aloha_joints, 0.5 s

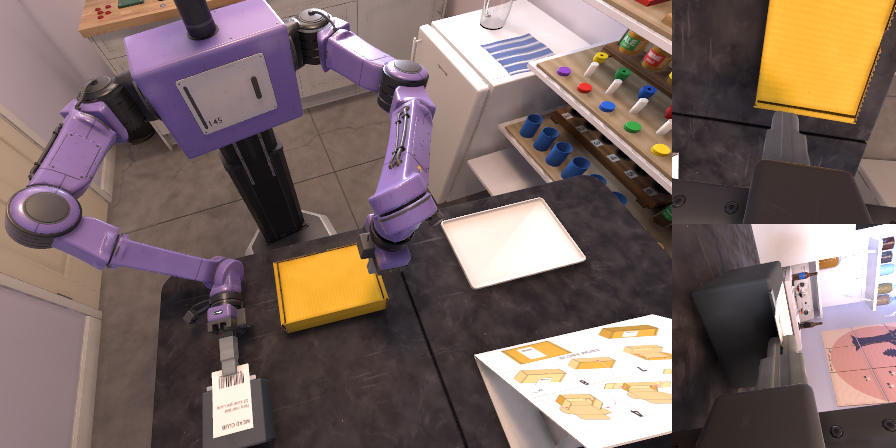R joints 95 32 39 101 -159 -98 78, 636 -239 78, 97 -23 -7, 7 -2 100, 0. L joints 89 21 103 60 -49 -119 -23, 619 109 192, -4 -14 -99, -97 24 1, 0. Torso joints 839. Base. Camera 819 -32 760, -49 17 -85, 44 89 -7
[1.547, 0.360, 1.793, 1.048, -0.857, -2.080, -0.407, 0.00, 1.664, 0.562, 0.677, 1.755, -2.767, -1.711, 1.365, 0.00, 0.839, 0.000, 0.000, 0.000]

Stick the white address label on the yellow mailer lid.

[1.543, 0.358, 1.796, 1.046, -0.862, -2.080, -0.409, 0.00, 1.769, 0.551, 0.609, 1.882, -2.673, -1.795, 1.423, 0.00, 0.840, 0.000, 0.000, 0.000]
